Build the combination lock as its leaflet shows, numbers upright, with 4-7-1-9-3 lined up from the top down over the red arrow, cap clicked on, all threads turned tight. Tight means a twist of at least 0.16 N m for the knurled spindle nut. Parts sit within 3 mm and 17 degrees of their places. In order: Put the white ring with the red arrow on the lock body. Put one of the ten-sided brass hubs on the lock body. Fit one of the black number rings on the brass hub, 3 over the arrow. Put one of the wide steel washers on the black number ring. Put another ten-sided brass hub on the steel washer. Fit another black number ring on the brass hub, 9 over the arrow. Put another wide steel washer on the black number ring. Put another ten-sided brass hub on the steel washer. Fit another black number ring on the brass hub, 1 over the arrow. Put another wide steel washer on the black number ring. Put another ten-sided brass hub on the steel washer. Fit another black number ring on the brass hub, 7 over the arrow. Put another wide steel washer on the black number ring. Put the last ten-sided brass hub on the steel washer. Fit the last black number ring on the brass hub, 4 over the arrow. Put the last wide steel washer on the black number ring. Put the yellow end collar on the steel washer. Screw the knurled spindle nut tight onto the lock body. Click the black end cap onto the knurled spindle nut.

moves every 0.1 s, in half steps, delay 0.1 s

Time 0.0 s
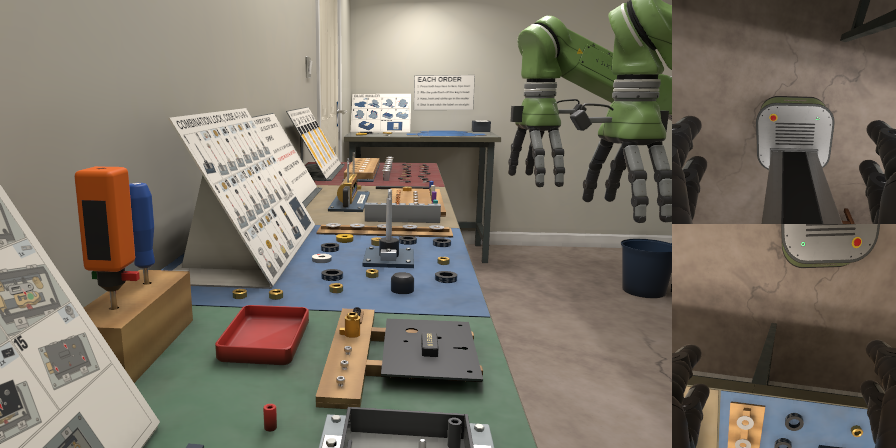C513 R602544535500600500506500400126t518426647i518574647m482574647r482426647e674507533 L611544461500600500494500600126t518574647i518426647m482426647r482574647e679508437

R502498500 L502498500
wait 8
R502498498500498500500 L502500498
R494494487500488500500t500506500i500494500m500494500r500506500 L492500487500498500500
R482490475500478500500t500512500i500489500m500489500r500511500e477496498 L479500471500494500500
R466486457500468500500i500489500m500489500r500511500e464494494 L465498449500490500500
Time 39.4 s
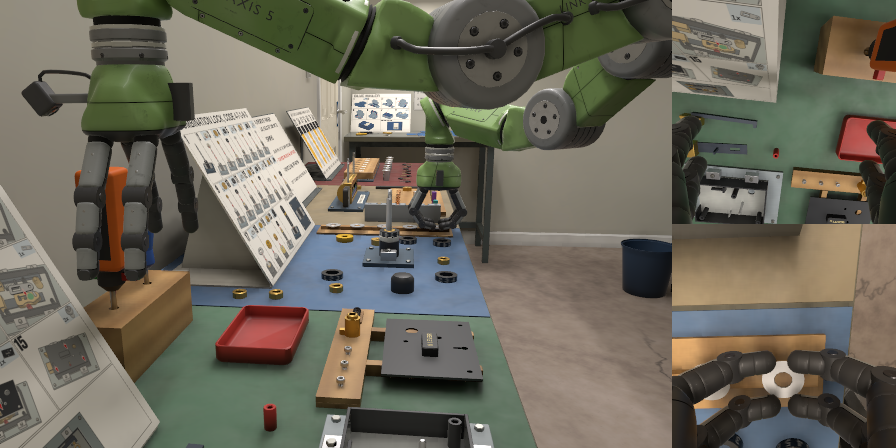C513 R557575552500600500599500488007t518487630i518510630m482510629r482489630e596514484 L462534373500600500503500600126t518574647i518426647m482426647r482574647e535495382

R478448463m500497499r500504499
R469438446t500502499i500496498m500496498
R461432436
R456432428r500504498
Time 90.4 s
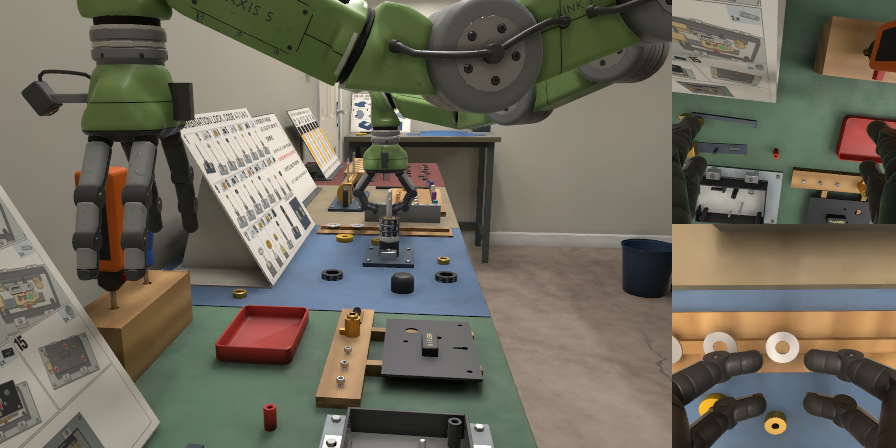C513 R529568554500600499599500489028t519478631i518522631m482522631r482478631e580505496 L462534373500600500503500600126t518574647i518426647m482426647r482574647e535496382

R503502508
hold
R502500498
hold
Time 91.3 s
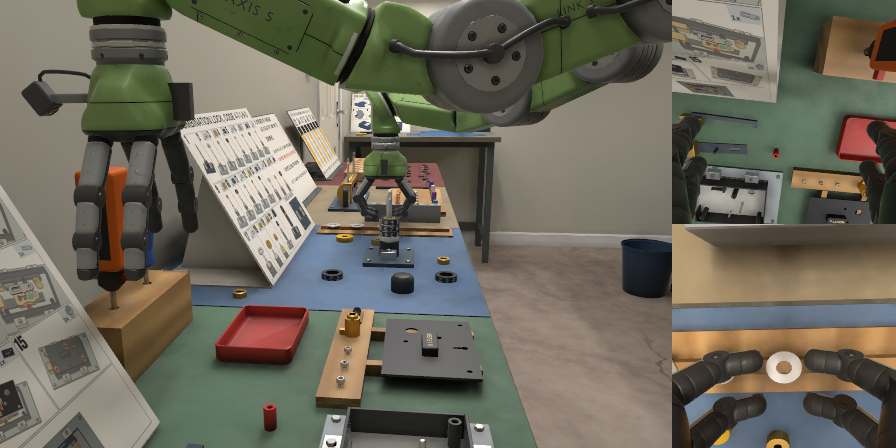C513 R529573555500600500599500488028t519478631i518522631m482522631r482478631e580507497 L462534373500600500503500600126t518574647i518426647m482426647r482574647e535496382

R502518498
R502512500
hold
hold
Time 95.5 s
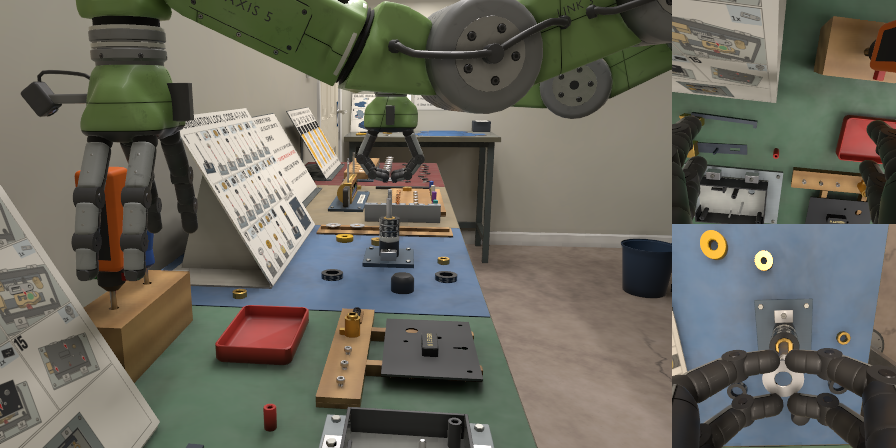C513 R528543504500600500599500488003t519490631i518509631m482510631r482491631e594501471 L462534373500600500503500600126t518574647i518426647m482426647r482574647e535496382

R504508497502500500500
R502518498
R502524500502500500500
R502524500
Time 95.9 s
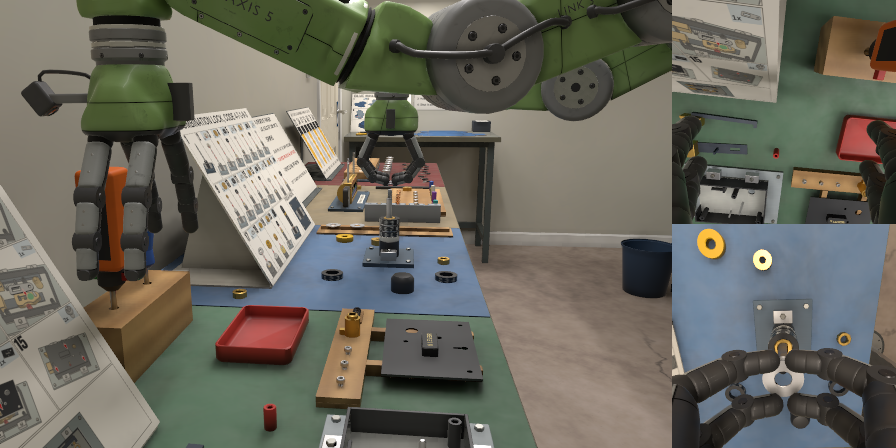C513 R528545504500600501599500488003t519490631i518509631m482510631r482491631e595504471 L462534372500600500503500600126t518574647i518426647m482426647r482574647e535496382

R502524500
R502524500
R502522500
R502520500
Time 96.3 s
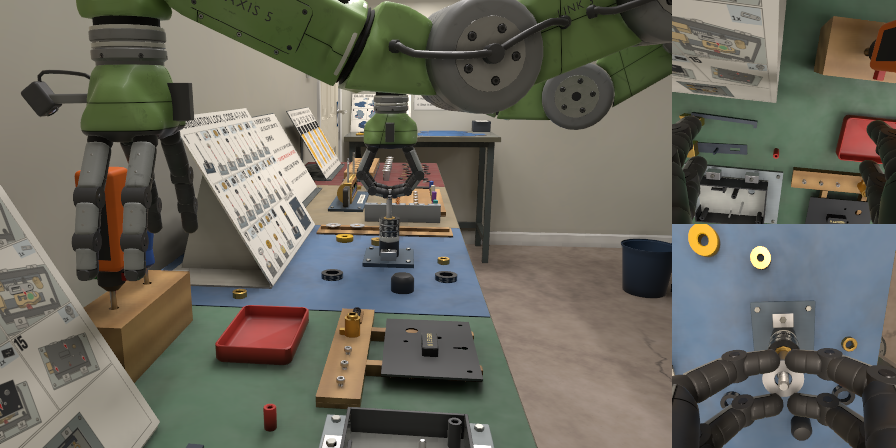C513 R528551503500600502599500488003t519490631i518509631m482510631r482491631e595506470 L462534372500600500503500600126t518574647i518426647m482426647r482574647e535496382

R502524500
R502532500
R502530500
R504524499
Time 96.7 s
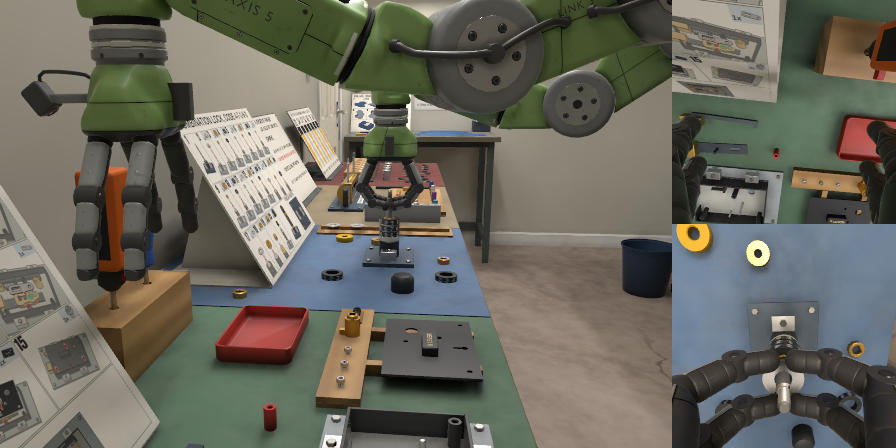C513 R528557503500600502599500488003t519490631i518509631m482510631r482491631e596509470 L462534372500600500503500600126t518574647i518426647m482426647r482574647e535496382

R504514499t500499499i500499498m500499498r500502498
R502504500t500494499i500506499m500505499r500494499
Rt500490501i500511500m500510500r500489500
Rt500490502i500512501m500511501r500488501
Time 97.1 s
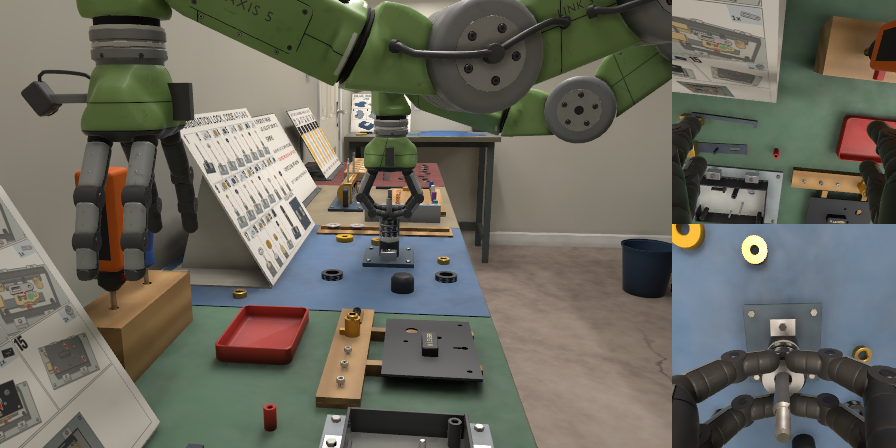C513 R528559503500600502599500488008t519487630i518511630m482511630r482490630e596510470 L462534372500600500503500600126t518574647i518426647m482426647r482574647e535496382

Rt500495501
Ri500503500
Rm500501500r500499500
R502492500t500498500i500502500m500502500r500498500
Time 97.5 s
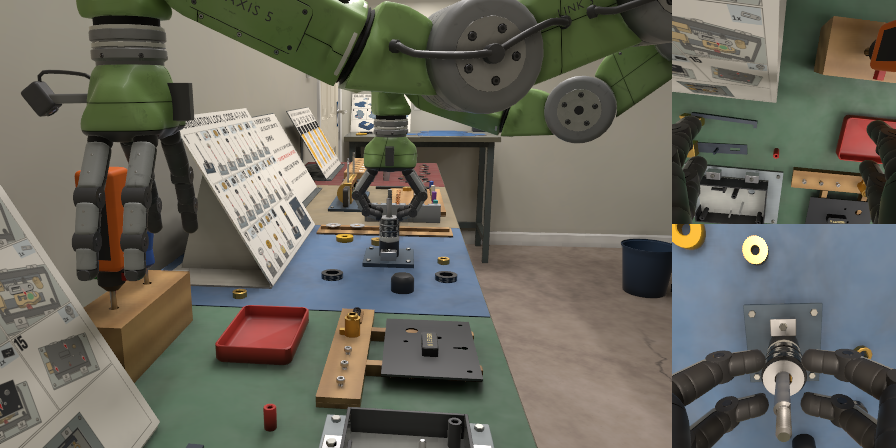C513 R528559504500600502599500488025t519480631i518521631m482521631r482479631e596510470 L462534372500600500503500600126t518574647i518426647m482426647r482574647e535496382

R502476500
R503458495
R506444485
R498452462500502498500
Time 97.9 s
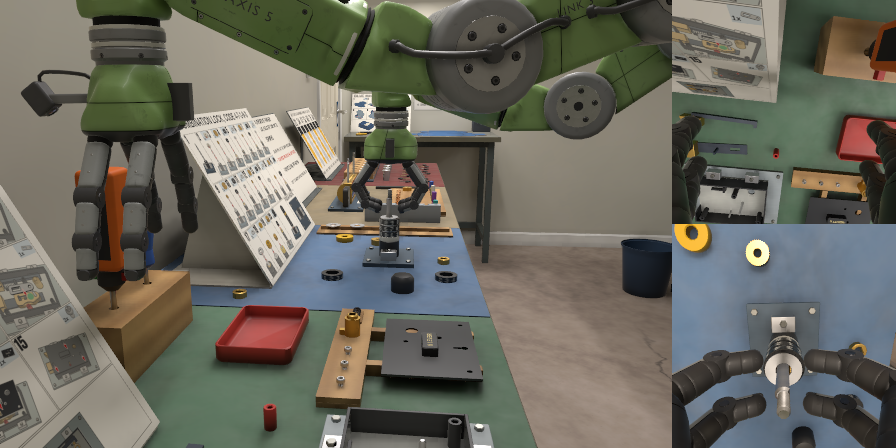C513 R528553503500600502599500488028t519478631i518522631m482522631r482478631e596507470 L462534372500600500503500600126t518574647i518426647m482426647r482574647e535496382

R480480430500504498500
R465506411500508500500
R452516407498510500500
R444518410498510500500
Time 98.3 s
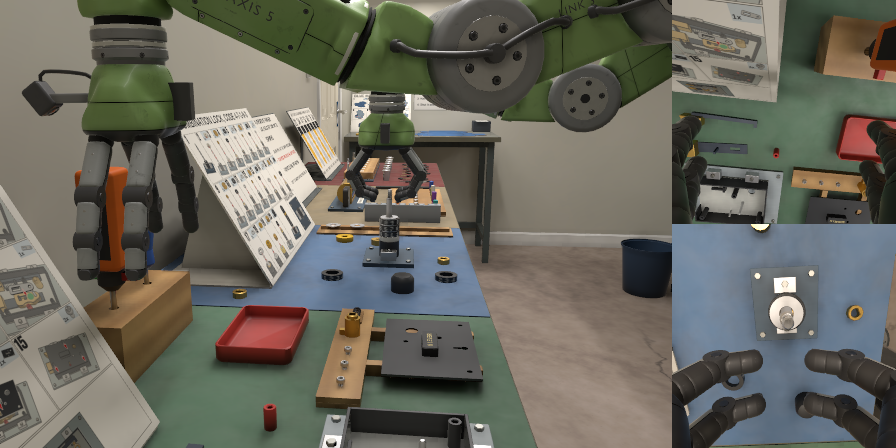C513 R523550487500600502599500484028t519478631i518523631m482522631r482478631e593508468 L462534372500600500503500600126t518574647i518426647m482426647r482574647e535496382

R439520415498508500500
R436522419498508502500
R432522422498510502500
R429524425498510502500
